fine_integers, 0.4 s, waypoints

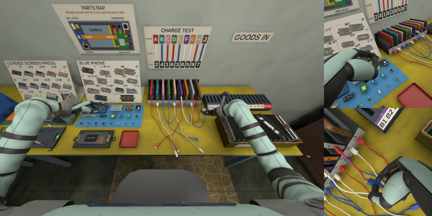R 488 -233 911, 30 89 -33, 24 -41 -88, 2, tips 15 29 90, 15 49 92, 6 38 53. L 396 300 1010, -12 -56 -82, -98 19 0, 0, tips 28 -66 79, 24 -92 102, 5 -34 54. Base. Head 0 49. Camera 98 0 1442, 62 0 -79, 0 -100 0
48818,-23281,91108,-19371,-398,-4656,243,1500,2890,9028,1520,4946,9223,563,3840,5292,39556,29968,101011,16611,-20211,5216,0,2778,-6563,7899,2413,-9239,10203,471,-3366,5376,0,0,0,-29,8501

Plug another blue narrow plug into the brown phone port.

52645,-24506,90533,-17479,2240,-5563,0,1763,4691,7919,1902,3259,8020,565,3838,5302,39549,29947,101034,16608,-20211,5221,0,2777,-6556,7896,2409,-9202,10239,470,-3423,5349,-5,-23,0,-23,8498
